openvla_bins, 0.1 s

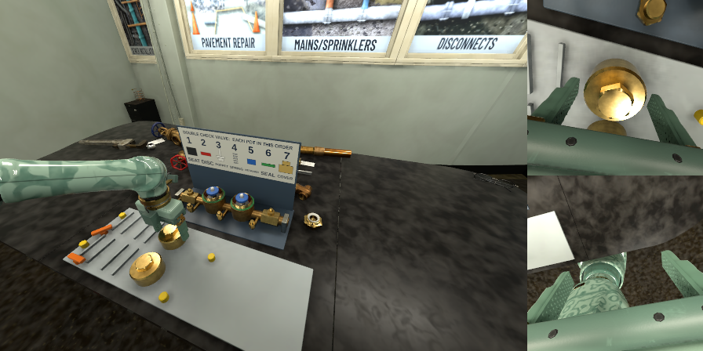R 304 20 130, 1 81 59, 94 20 -28, 110. L -271 164 547, -1 81 58, 95 19 -25, 85. Base. Head 6 36. Camera 500, 0 -81 -59

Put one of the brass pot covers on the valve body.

128 128 128 128 128 128 255 128 129 129 128 128 128 198 128 128 128 128 128
